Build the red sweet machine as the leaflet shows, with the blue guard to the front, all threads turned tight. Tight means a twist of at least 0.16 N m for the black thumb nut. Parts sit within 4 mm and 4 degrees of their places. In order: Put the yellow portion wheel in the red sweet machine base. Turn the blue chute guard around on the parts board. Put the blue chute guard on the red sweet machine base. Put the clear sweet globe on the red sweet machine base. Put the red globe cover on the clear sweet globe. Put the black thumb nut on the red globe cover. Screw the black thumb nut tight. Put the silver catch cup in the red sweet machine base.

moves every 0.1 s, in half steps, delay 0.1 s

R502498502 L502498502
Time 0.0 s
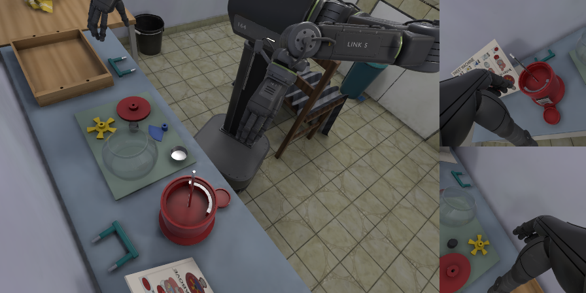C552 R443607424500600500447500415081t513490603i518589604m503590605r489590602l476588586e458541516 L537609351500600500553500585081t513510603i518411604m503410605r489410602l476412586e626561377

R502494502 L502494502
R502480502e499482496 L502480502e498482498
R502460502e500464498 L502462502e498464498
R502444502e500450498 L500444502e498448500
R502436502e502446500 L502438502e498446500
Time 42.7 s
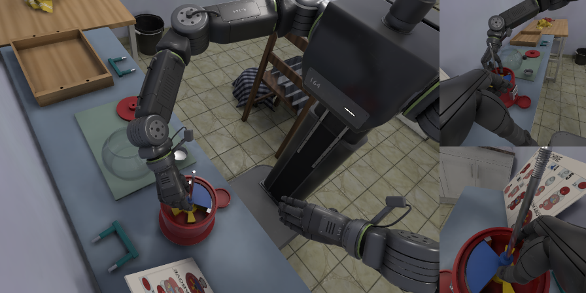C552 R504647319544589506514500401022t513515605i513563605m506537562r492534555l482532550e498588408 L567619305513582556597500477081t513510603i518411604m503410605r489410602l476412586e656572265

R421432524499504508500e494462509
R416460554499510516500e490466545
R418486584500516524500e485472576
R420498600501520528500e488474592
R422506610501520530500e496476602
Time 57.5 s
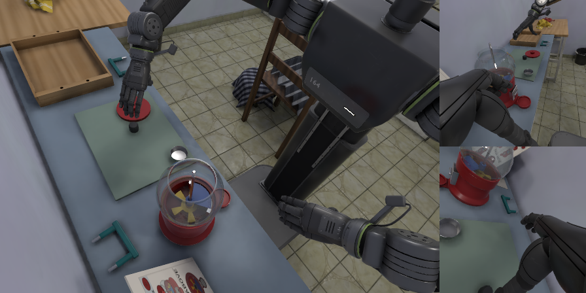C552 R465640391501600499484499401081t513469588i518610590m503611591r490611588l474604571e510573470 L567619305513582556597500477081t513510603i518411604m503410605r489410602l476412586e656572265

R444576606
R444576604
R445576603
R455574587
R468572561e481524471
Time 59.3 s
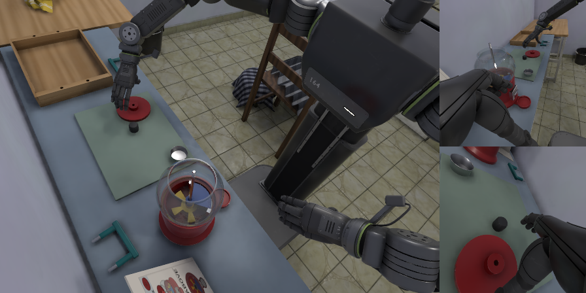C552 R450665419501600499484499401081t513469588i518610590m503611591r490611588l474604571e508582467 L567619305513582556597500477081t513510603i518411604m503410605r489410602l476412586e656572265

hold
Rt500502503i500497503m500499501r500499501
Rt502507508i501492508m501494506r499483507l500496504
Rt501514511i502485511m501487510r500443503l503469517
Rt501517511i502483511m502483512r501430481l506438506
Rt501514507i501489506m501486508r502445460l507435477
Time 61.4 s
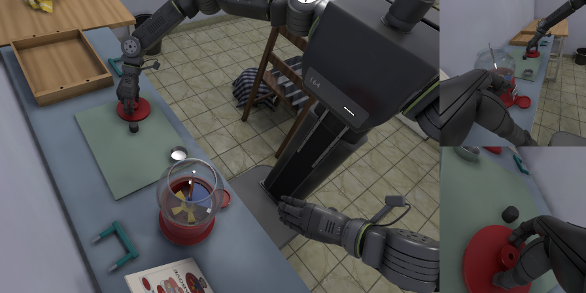C552 R450676419500600499484499401051t513507605i520571605m505571605r491533556l482533550e507589463 L567619305513582556597500477081t513510603i518411604m503410605r489410602l476412586e656572265

hold
Rt500502500i500496500m500496501r500500501
Rt500504500i500495500m500495500
Rt500504500m500495500
Rt500504500i500495500m500495500
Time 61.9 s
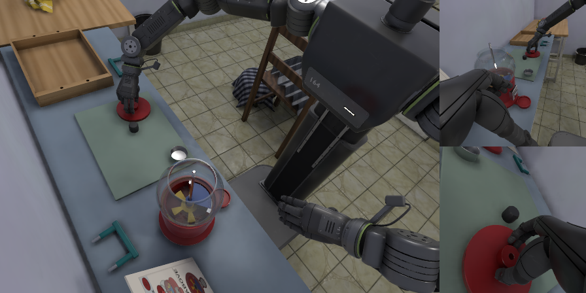C552 R450676419500600499484499401041t513513605i520566605m505566605r492534555l482533550e507589463 L567619305513582556597500477081t513510603i518411604m503410605r489410602l476412586e656572265

Rt500504500i500495500m500495500
Rt500504500i500495500m500495500
Rt500505500i500494500m500495500
Rt499500500i500494500m500495500
Ri500494500m500495500
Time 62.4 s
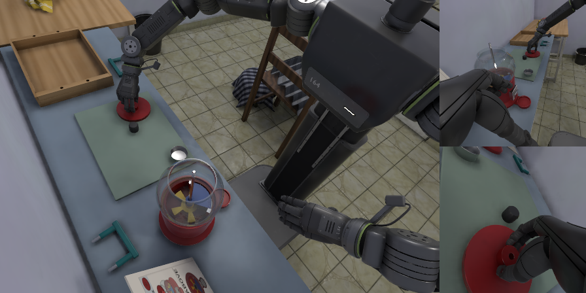C552 R450676419500600499484499401030t513516605i520559606m505560606r492534555l482533550e507589463 L567619305513582556597500477081t513510603i518411604m503410605r489410602l476412586e656572265

Ri500494500m500500499
Rt501511498i500497499m500497499l500500499
Rt502521495i499494498m500493497r500500498l500500498
hold
Rt501518496i499493498r500500497l500500498
R504482497t501517496m499492497l501500498
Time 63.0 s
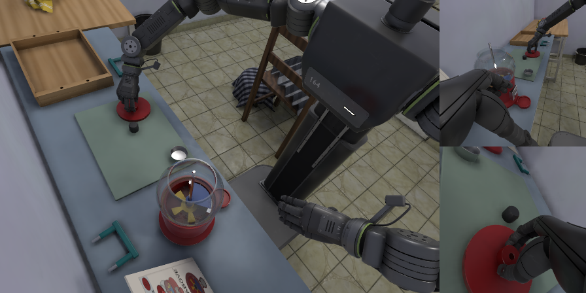C552 R450676419500600499484499401027t513518604i520556606m505558605r492534554l482533548e507589463 L567619305513582556597500477081t513510603i518411604m503410605r489410602l476412586e656572265

R505454495r500500498e510484523
R513424481r500500498l500500498
R525404459
R537398434t501519495i499492497m500491497r500500498l500500498
R546398418t502521494i499490497m500490497r500500498
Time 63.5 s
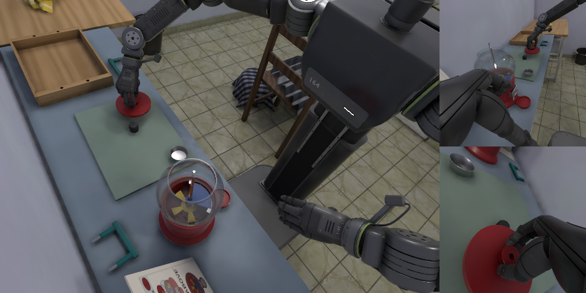C552 R452664414500600500484500401026t513518605i520556605m505558605r492533551l482533546e510585468 L567619305513582556597500477081t513510603i518411604m503410605r489410602l476412586e656572265

R551400410t502523493m500489496r500500498l500501498
R556406403i498490497r500501498
R559412400i498489497
R561416398l500501499
R560418396
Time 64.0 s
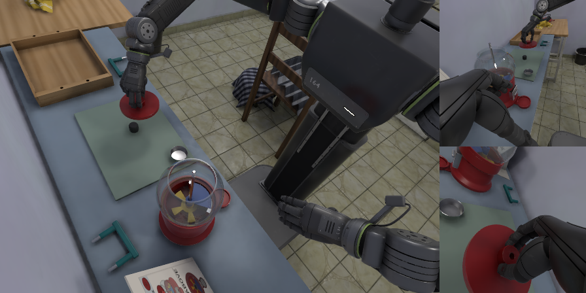C552 R463645395500600500484500401026t513519604i520556605m505558605r492534548l482534543e511578471 L567619305513582556597500477081t513510603i518411604m503410605r489410602l476412586e656572265

R560418396e472476467
R560418396r500501499e470474459
R562418395
R562418395
R561418398
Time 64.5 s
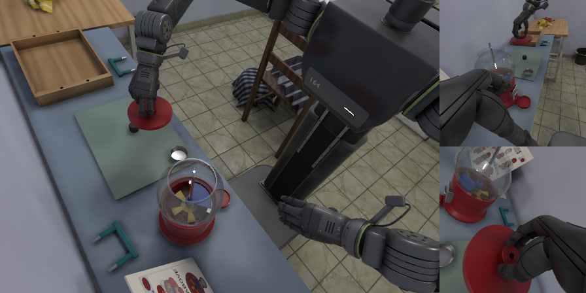C552 R476628372500600500484500401026t513519604i520556605m505558605r492535547l482535543e507574465 L567619305513582556597500477081t513510603i518411604m503410605r489410602l476412586e656572265

R561420398
R560420396
R560420396
R560418396e473456407
R561422398e480450398
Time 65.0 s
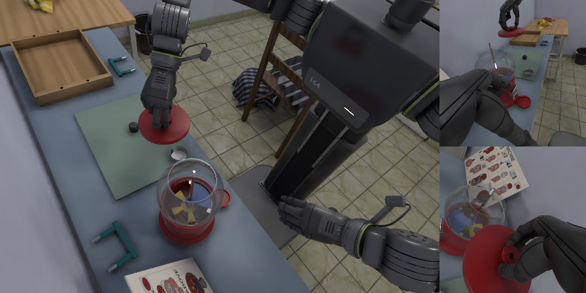C552 R488611350500600500484500401026t513519604i520556605m505558605r492535547l482535543e499568449 L567619305513582556597500477081t513510603i518411604m503410605r489410602l476412586e656572265

R562432395e485452395
R564458393e490464390
R565490389t500522494r499501500e494482385
R558520402e498496397
R544536427
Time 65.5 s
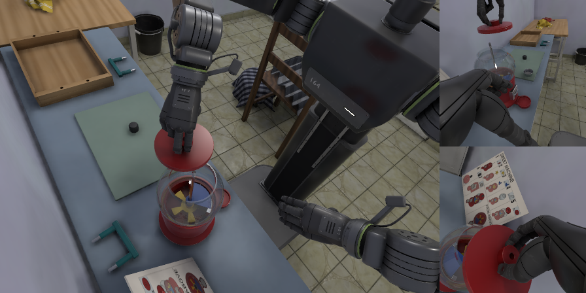C552 R501602326500600500484500401026t513519604i520556605m505558605r491536547l482535543e496559427 L567619305513582556597500477081t513510603i518411604m503410605r489410602l476412586e656572265

R527536459
hold
R506510499
hold
hold
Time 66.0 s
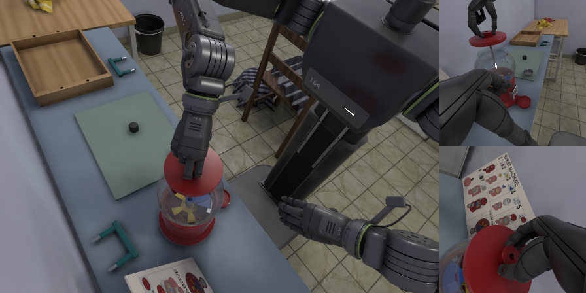C552 R506607319500600500484500401026t512519605i520556605m505558605r491536547l482535543e496561416 L567619305513582556597500477081t513510603i518411604m503410605r489410602l476412586e656572265

hold
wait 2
R499498504
R499498506t502523493
hold
hold
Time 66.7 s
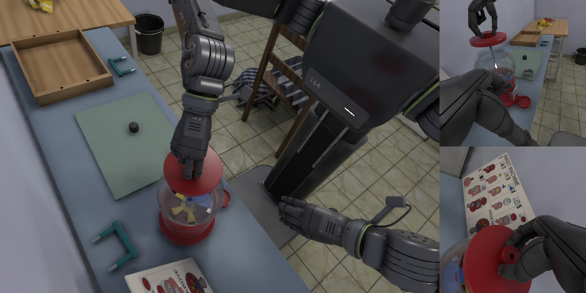C552 R506607319500600500484500401026t512519605i520556605m505558605r491536547l482535543e496561417 L567619305513582556597500477081t513510603i518411604m503410605r489410602l476412586e656572265

hold
R502504502
R504510501
R506514501500500502500
R507514503
R505512503
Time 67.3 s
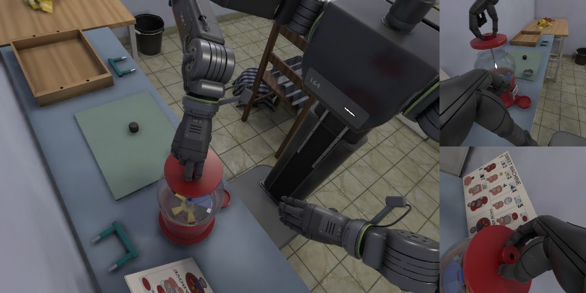C552 R506609319500600500484500401026t512519605i520556605m505558605r491536547l482535543e496561416 L567619305513582556597500477081t513510603i518411604m503410605r489410602l476412586e656572265

R503512504
R500514502
R500518502
R500520502
R501522504
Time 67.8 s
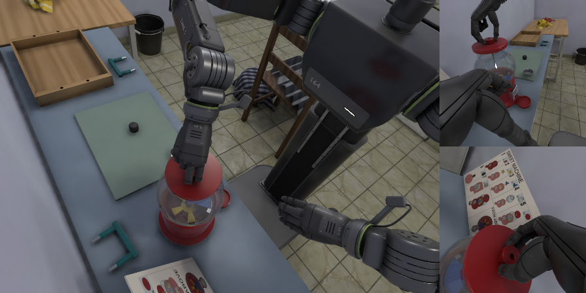C552 R506613319499600500484500401026t512519605i520556605m505558605r491536547l482535543e496563416 L567619305513582556597500477081t513510603i518411604m503410605r489410602l476412586e656572265

R503520504
R503516504
Rt503522493i498489496
hold
R500500502
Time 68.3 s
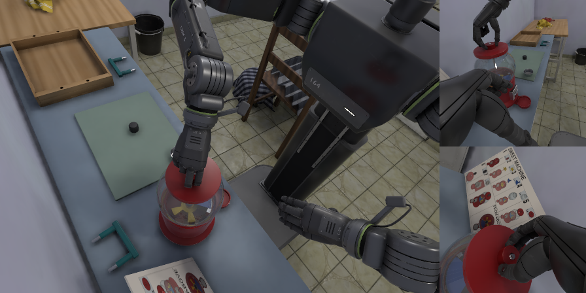C552 R506617319499600500484500401026t513519604i519556605m505558605r491536547l482535543e495565416 L567619305513582556597500477081t513510603i518411604m503410605r489410602l476412586e656572265

hold
hold
hold
R501502504
R501506504
R501508504
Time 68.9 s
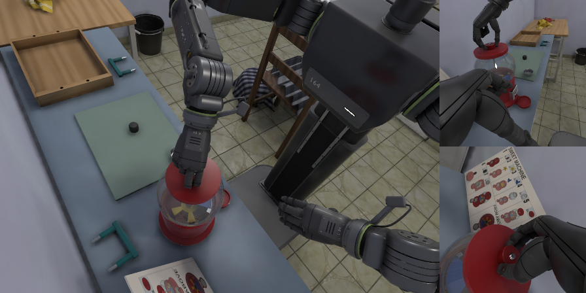C552 R506617319499600500484500401026t514519604i519556605m504558605r491536547l482535543e495566416 L567619305513582556597500477081t513510603i518411604m503410605r489410602l476412586e656572265

R502510502
R502510502
R502510502
Rt500522494m501489496
hold
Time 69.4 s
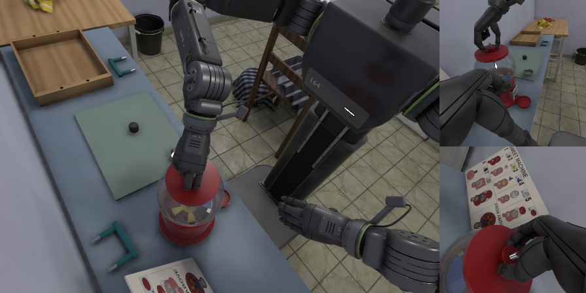C552 R506620319499600500484500401026t513519604i519556605m504558605r491536547l482535543e495567416 L567619305513582556597500477081t513510603i518411604m503410605r489410602l476412586e656572265

hold
hold
Rt501512497i499494498m500494498
Rt501500500i500501500m499500500
Rt501499500m500501500
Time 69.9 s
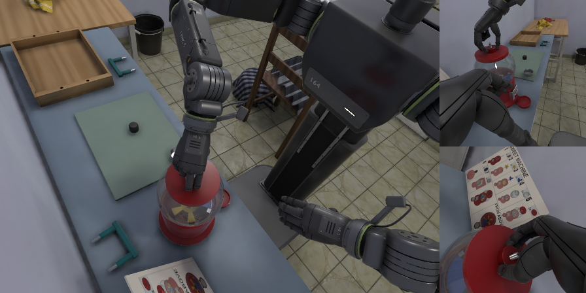C552 R506620319499600500484500401027t512518605i519556605m506558605r491536547l482535543e495567416 L567619305513582556597500477081t513510603i518411604m503410605r489410602l476412586e656572265

Rt500499500i500502500m500502500
Rt500499500i500502500m500502500
Rt500498500i500503500m500503500
Rt500493500i500508501m500508500r500500502l500498502
Rt500490500i500512501m500511500r500499503l500499502
Rt500493500i500510500m500508500r501497504l501498505
Rr500499505l500500503
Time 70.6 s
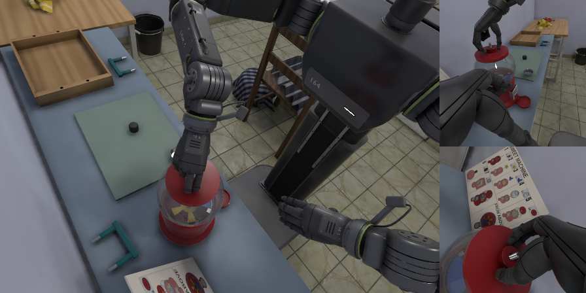C552 R506620319499600500484500401044t512510605i519566606m506568605r491535549l481534544e495567416 L567619305513582556597500477081t513510603i518411604m503410605r489410602l476412586e656572265

Rl500500502
Rr500501503l500500501
Rr500500502l501500501
Rl501500501
R501476504l500500501e502482500
R501438504r500500501l500500501
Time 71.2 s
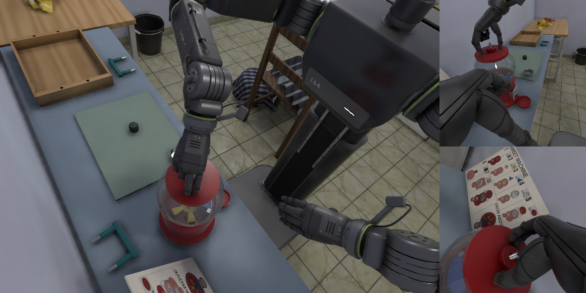C552 R506620319499600500484500401052t512507605i519571605m506571605r492534555l482533548e495567416 L567619305513582556597500477081t513510603i518411604m503410605r489410602l476412586e656572265

R491412518l500500501
R473408543
R456430569
R445462587
R440502594e504510591
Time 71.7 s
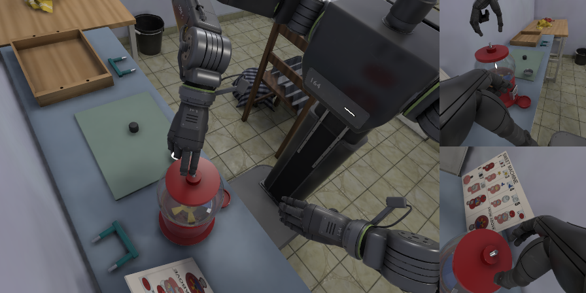C552 R503605324499600500484499401052t512507605i519571605m506571605r492534556l482533549e496560422 L567619304513582556597501477081t513510603i518411604m503410605r489410602l476412586e656572265

R438538595
R439564592
R441578592
R443582592
R443582592
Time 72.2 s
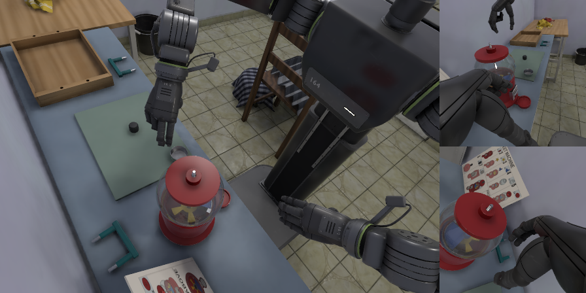C552 R489612343499600499484499401052t512507605i519571605m506571605r492534556l482533549e497566442 L567619305513582556597501477081t513510603i518411604m503410605r489410602l476412586e656572265

R441582592
R441580592
R441580590
R441580590e520520543
R441582590500500500500
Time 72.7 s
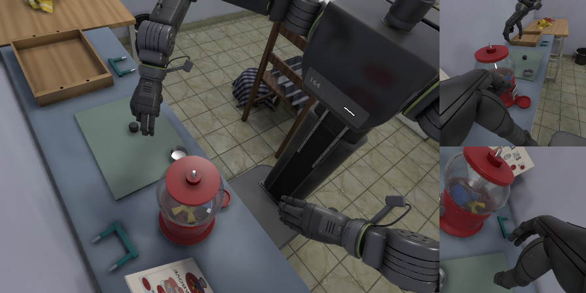C552 R477630362499600499484499401052t512507605i519571605m506571605r492534556l482533549e502575456 L567619305513582556597500477081t513510603i518411604m503410605r489410602l476412586e656572265

R441580592
R441580592
R441580592
R443580590
R445580587
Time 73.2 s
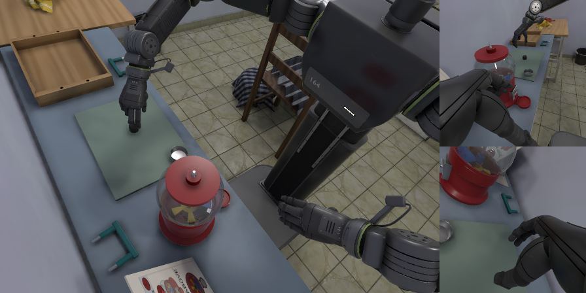C552 R464647381500600499484499401052t512507605i519571605m506571605r492534556l482533549e506580463 L567619305513582556597500477081t513510603i518411604m503410605r489410602l476412586e656572265

R454578573502500500500
R468574550
R483558528
R494534511
hold
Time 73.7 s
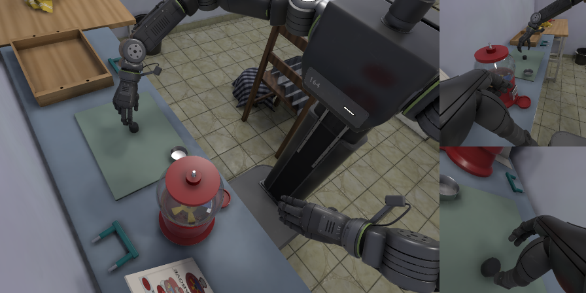C552 R455664395501600500484500401052t512507605i519571605m506571605r492534556l482533549e506587461 L567619305513582556597500477081t513510603i518411604m503410605r489410602l476412586e656572265

R502502502
hold
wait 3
R502496498
R504496497
hold
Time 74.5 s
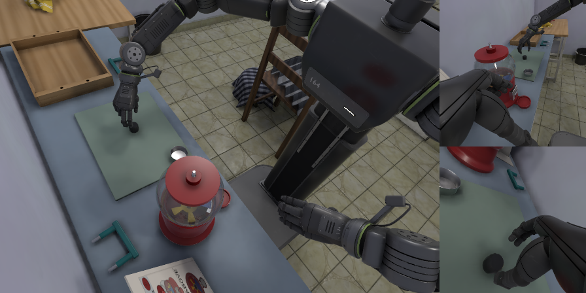C552 R454666396500600500484500401052t512507605i519571605m506571605r492534556l482533549e506587461 L567619305513582556597500477081t513510603i518411604m503410605r489410602l476412586e656572265

hold
hold
R500520500
R500540500
R500550500
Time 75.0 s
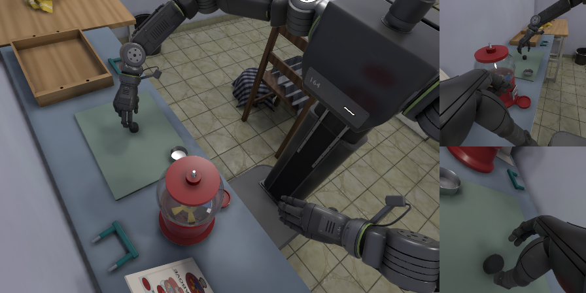C552 R454667395500600500484500401052t512507605i519571605m506571605r492534556l482533549e506588461 L567619305513582556597500477081t513510603i518411604m503410605r489410602l476412586e656572265

R502548502e494520479
R502538502
R502530502
hold
R502508502
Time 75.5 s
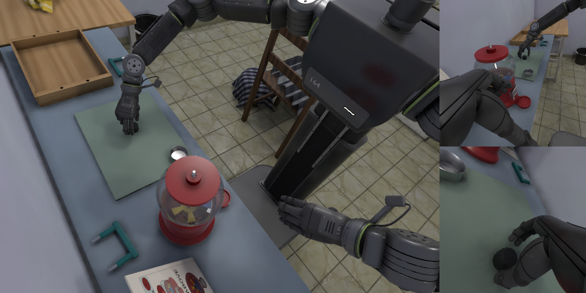C552 R454676395501600500484500401052t512507605i519571605m506571605r492534556l482533549e505592457 L567619305513582556597500477081t513510603i518411604m503410605r489410602l476412586e656572265

hold
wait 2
Rt500504500i501495500m500495500
hold
Rt500504500i500495500m500495500
Rt500504500i500495500m500495500
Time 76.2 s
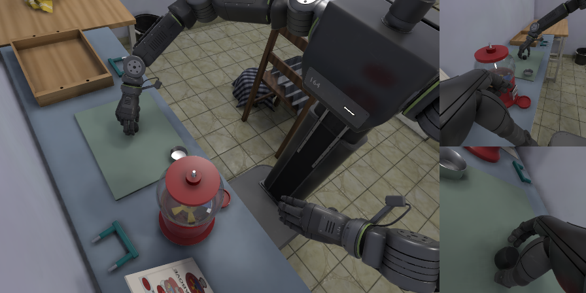C552 R454677395500600500484500401046t512509605i520568605m506568605r492534556l482533549e505593456 L567619305513582556597500477081t513510603i518411604m503410605r489410602l476412586e656572265

Rt500504500i500495500m500495500
Rt500504500i500495500m500495500
Rt500504500i500495500m500495500
Rt500505500i500495500m500494500
Rt500505500i500495500m500495500
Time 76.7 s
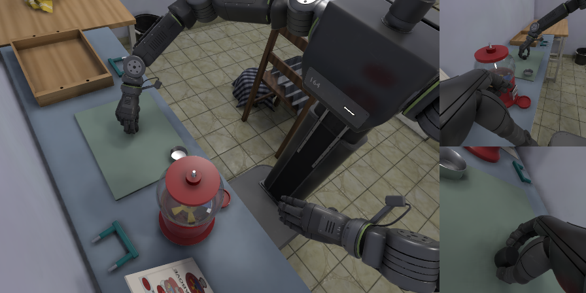C552 R454677395500600500484500401033t513515605i520560605m506561605r492534556l482533549e505593456 L567619305513582556597500477081t513510603i518411604m503410605r489410602l476412586e656572265

Rt500505500i500495500
Rt500500499i500495500m500500499
Rt500505499i500498500m500497499
Rt501513498i499496499m499493498r500500498l501500499
Rt502520495i499493497m499491497l501500498
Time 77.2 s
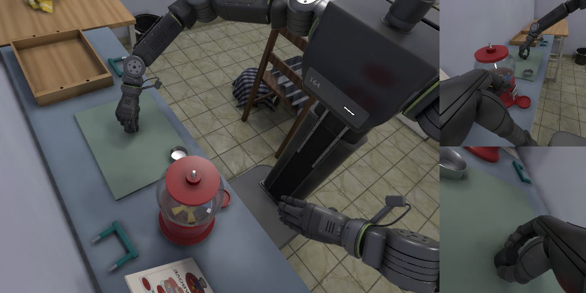C552 R454677395500600500484500401028t512516605i520555606m506558605r492534556l482533549e505593456 L567619305513582556597500477081t513510603i518411604m503410605r489410602l476412586e656572265

R502484500t502520495i498492497m499490497r500500497
R506458497t501520494i499491497m500489496l500500498
R520434484498492500500t501519495r500500498l500500498
R543422468498480500500r500500498
R566420449500468500500r500500498l500501498
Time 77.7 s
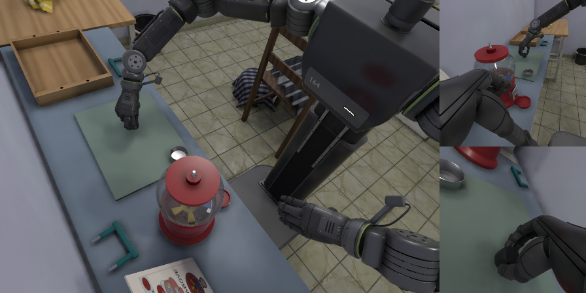C552 R456670394500600500486500401025t513519604i521555605m505557606r492534552l482533546e505590459 L567619305513582556597500477081t513510603i518411604m503410605r489410602l476412586e656572265

R580420439500462500500
R587420431500458500500r500500498l500501498e494468499
R589420431500456500500
R587420429500454498500
R582418426500456498500r500501498l500501499
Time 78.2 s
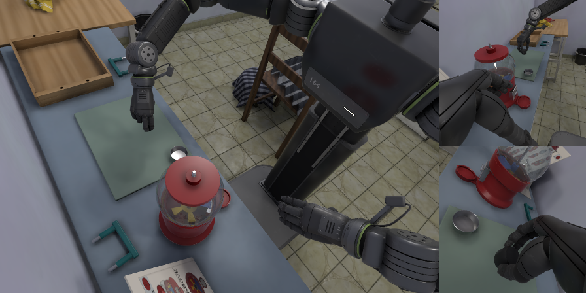C552 R472653381499600500515500401025t513519604i521555605m506557606r492534549l482535544e505583461 L567619305513582556597500477081t513510603i518411604m503410605r489410602l476412586e656572265

R576414423500456498500
R571412418500456500500
R566410417500454500500
R562408416500456500500e468472424
R560408414500456498500r500501499e471466418
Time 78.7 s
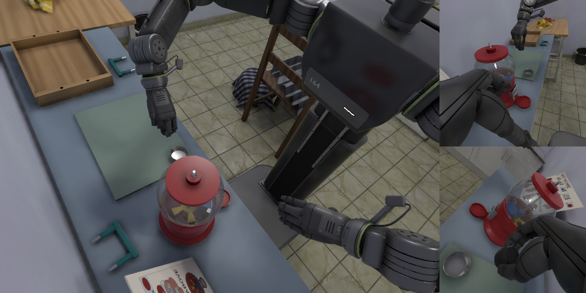C552 R487635364499600500546500411025t513519604i521555605m506557606r492535548l482536543e501579453 L567619305513582556597500477081t513510603i518411604m503410605r489410602l476412586e656572265

R560408416500456498500
R560408416500456498500
R560410416500456500500
R557412412500456500500
R553418409498456500500e496456379
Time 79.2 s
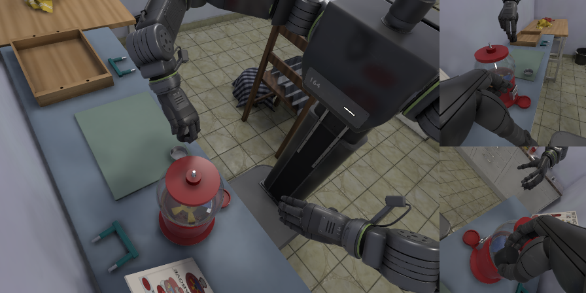C552 R500616345500600500572500430025t513519604i521555605m506557606r492536547l482536543e495572435 L567619305513582556597500477081t513510603i518411604m503410605r489410602l476412586e656572265

R539434400498458500500e506450365
R522454386500458500500e521450348
R509478395500464500500e531458356
R504502422498474500500e527482391
R500514455498486500500e519498438
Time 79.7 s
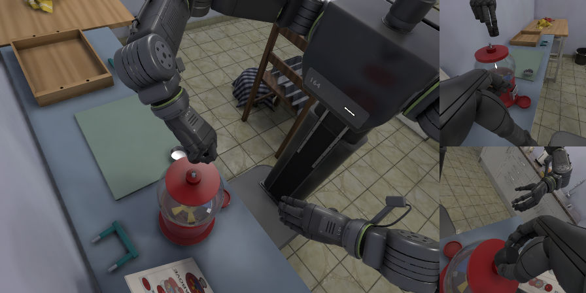C552 R506605323501600501589500455025t513519604i521555605m506557606r492536547l482536543e497563406 L567620304513582556597500477081t513510603i518411604m503410605r489410602l476412586e656572265

hold
hold
hold
hold
hold
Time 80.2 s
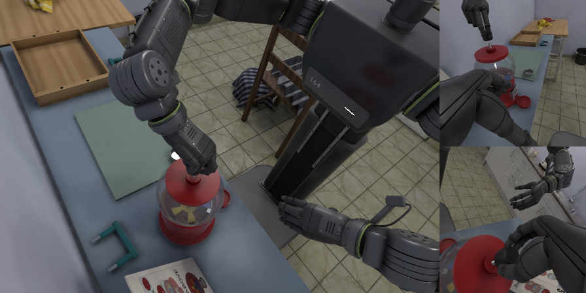C552 R506607319501600500591499459025t513519604i521555605m506557606r492536547l482536543e500562398 L567619305513582556597500477081t513510603i518411604m503410605r489410602l476412586e656572265

hold
hold
R501500506
hold
hold
hold
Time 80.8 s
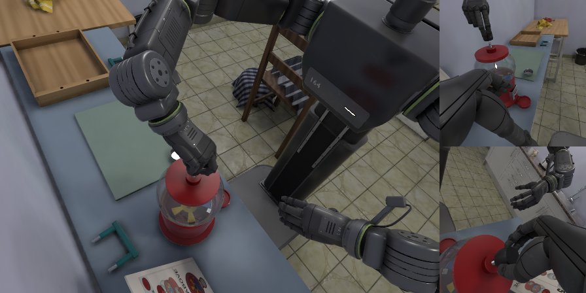C552 R506607319501600500591499459025t513519604i521555605m506557606r492536547l482536543e500562399 L567619305513582556597500477081t513510603i518411604m503410605r489410602l476412586e656572265

R501504506496500503500
R503510508494500503500
R503512508
R503512506
R500512502
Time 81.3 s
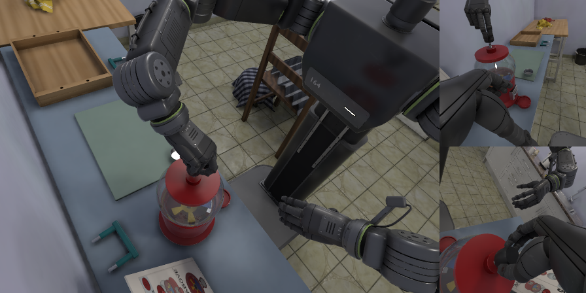C552 R506609320499600498591500459025t513519604i521555605m506557606r492536547l482536543e499563400 L567619305513582556597501477081t513510603i518411604m503410605r489410602l476412586e656572265

R502514502
R502516502
R501518504
R501512504
hold
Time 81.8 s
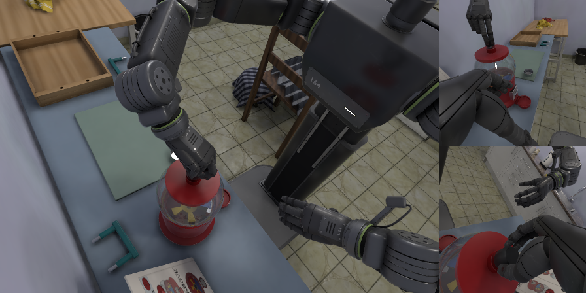C552 R506612320499600497591500458025t513519604i521555605m506557606r492536547l482536543e499565400 L567619304513582556597500477081t513510603i518411604m503410605r489410602l476412586e656572265

hold
R500500502500542500500e494486532
R500502500500586500500
R500500500500620500500e492446579
R500500500498630500500e505418564
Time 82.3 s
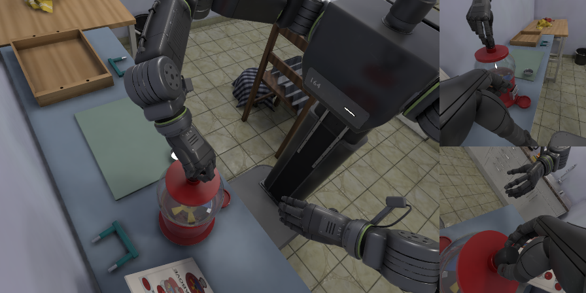C552 R506613319498600499575501434025t513519604i521555605m506557605r492536547l482536543e498563405 L567619305513582556597501477081t513510603i518411604m503410605r489410602l476412586e656572265

R500500500498630498500
R502500498496624499500e557352492
R502500498496614499500
R498500500498604498500e616340420
R498500502500598500500e600390425
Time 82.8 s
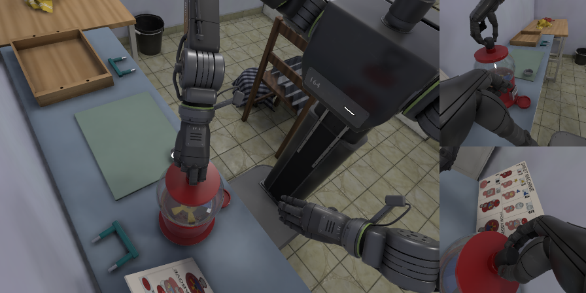C552 R506613319497600500494500400025t512517604i520554605m506556605r492536547l482536543e505538409 L567619305513582556597500477081t513510603i518411604m503410605r489410602l476412586e656572265

R496500503500606500500e553456446
R496500503498618502500t504521495i498492498e507512462
R494500503498628502500e478550459
R494500503498632502500e470570448
R494500503500634502500
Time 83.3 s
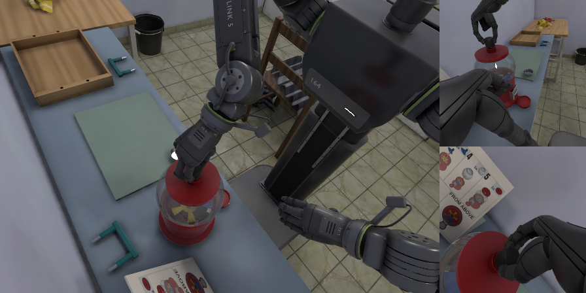C552 R505613319500600502423501437025t512518605i520555605m506557605r492536547l482536543e515528398 L567619305513582556597500477081t513510603i518411604m503410605r489410602l476412586e656572265

R496500503500634502500e524538410
R499502504502634502500e563508397
R499502506502630502500m500492497e577500399
R499500504502596502500e567498423
R501500504
